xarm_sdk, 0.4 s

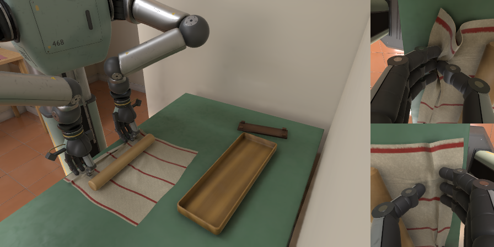R 280 -142 18, -1 0 -100, -99 -15 2, 20, tips 0 -19 144, 23 19 147, 0 19 146, -23 18 146. L 232 75 17, 1 0 -100, 99 16 1, 0, tips 0 15 144, 23 3 144, 0 -1 146, -23 2 145. Camera 966 -351 601, -59 60 -54, 73 69 -3
right.set_servo_cartesian([279.6, -142.1, 18.0, 179.1, -0.1, -81.6])
right.set_gripper_position(138)
right.move_thumb(0.0, -19.4, 144.4)
right.move_index(23.0, 18.6, 146.7)
right.move_middle(0.0, 18.7, 146.5)
right.move_ring(-23.0, 18.4, 146.4)
left.set_servo_cartesian([232.0, 74.7, 17.2, 179.4, 0.0, 99.0])
left.set_gripper_position(0)
left.move_thumb(0.0, 15.3, 144.0)
left.move_index(23.0, 2.6, 144.3)
left.move_middle(0.0, -0.7, 146.0)
left.move_ring(-23.0, 1.7, 145.2)

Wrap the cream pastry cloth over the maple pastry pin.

right.set_servo_cartesian([275.4, -143.2, 22.9, 179.1, 0.0, -81.6])
right.set_gripper_position(264)
right.move_thumb(0.0, -32.2, 144.8)
right.move_index(23.0, 26.2, 146.7)
right.move_middle(0.0, 26.3, 146.5)
right.move_ring(-23.0, 27.0, 146.4)
left.set_servo_cartesian([231.0, 75.2, 15.2, 179.6, -0.1, 99.0])
left.move_thumb(0.0, 7.7, 141.2)
left.move_index(23.0, 2.6, 144.2)
left.move_middle(0.0, 1.9, 145.1)
left.move_ring(-23.0, 1.9, 145.1)
